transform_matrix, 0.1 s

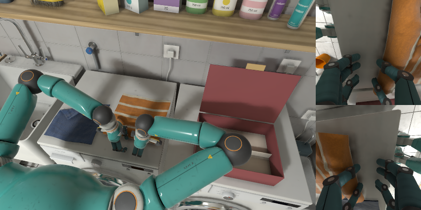R 369 -161 32, 11 19 -98, -99 4 -10, 37, tips 0 -27 145, 12 27 146, -12 27 147. L 373 -86 32, 11 -19 -98, 99 1 11, 36, tips 0 27 146, 12 -26 147, -12 -26 147. Base. Camera -37 -333 835, 63 14 -76, 21 -98 0
right matrix: -0.021 -0.994 0.108 0.369 -0.982 0.041 0.186 -0.161 -0.189 -0.102 -0.977 0.032; gripper: 0.037; thumb: 0.000 -0.027 0.145; index: 0.012 0.027 0.146; middle: -0.012 0.027 0.147
left matrix: 0.009 0.994 0.108 0.373 0.983 0.011 -0.186 -0.086 -0.186 0.108 -0.977 0.032; gripper: 0.036; thumb: 0.000 0.027 0.146; index: 0.012 -0.026 0.147; middle: -0.012 -0.026 0.147
base: 0.000 0.000 0.000

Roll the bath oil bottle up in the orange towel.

right matrix: -0.021 -0.994 0.108 0.377 -0.982 0.041 0.186 -0.161 -0.189 -0.103 -0.977 0.031; gripper: 0.036; thumb: 0.000 -0.028 0.146; index: 0.012 0.027 0.147
left matrix: 0.010 0.994 0.108 0.381 0.982 0.010 -0.186 -0.085 -0.186 0.108 -0.977 0.032; gripper: 0.037; index: 0.012 -0.027 0.146
